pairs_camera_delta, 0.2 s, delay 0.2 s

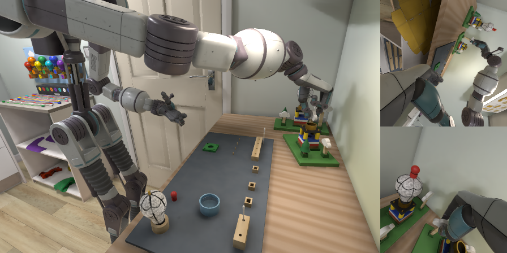R 475 -52 767, 11 92 38, 97 -3 -22, 1, tips 21 43 153, 24 74 155, 9 55 79. L -76 -94 907, 6 -27 -96, -64 -75 17, 119, tips 21 14 152, 30 -130 154, 6 -130 154. Base. Camera 415, -7 -91 -40

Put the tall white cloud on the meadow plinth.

R: position x=+0 y=-1 z=+0 grip=+8 thumb thumb_x=+0 thumb_y=-6 thumb_z=+0 index index_x=-1 index_y=+7 index_z=+0 middle middle_x=+0 middle_y=-2 middle_z=+4 | L: position x=+0 y=+0 z=+0 thumb thumb_x=+0 thumb_y=+0 thumb_z=+0 | base forward=+0 left=+0 turn_left=+0.0
